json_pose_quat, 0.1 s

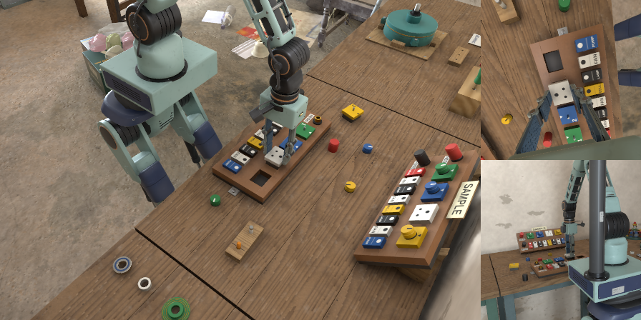R 438 1 70, 0 0 -100, -100 -2 0, 45. Base. Camera 770 -602 777, -41 54 -74, 79 61 2
{"arm": {"position": [0.438, 0.001, 0.070], "rotation": [0.001, -0.713, 0.701, 0.001], "gripper": 0.045}, "base": [0.000, 0.000, 0.000]}

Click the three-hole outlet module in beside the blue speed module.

{"arm": {"position": [0.438, 0.001, 0.066], "rotation": [0.001, -0.713, 0.702, 0.001], "gripper": 0.034}}
